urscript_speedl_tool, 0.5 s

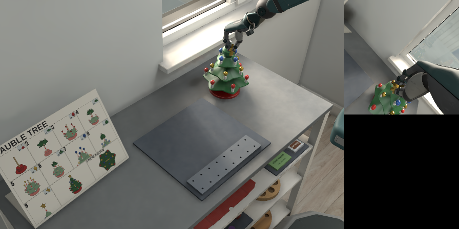R 234 908 1352, 0 100 0, -77 0 64, 1, tips 14 37 124, 25 53 125, 5 55 124. Camera 1195, 0 68 73, 100 0 0

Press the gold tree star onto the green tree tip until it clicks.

speedl(in_tool([-0.115, 0.094, -0.062, 0.00, -0.01, 0.17]), a=5)
rq_move(255)
set_thumb([0.001, 0.001, -0.002])
set_index([0.004, 0.009, 0.007])
set_middle([0.000, 0.005, 0.006])
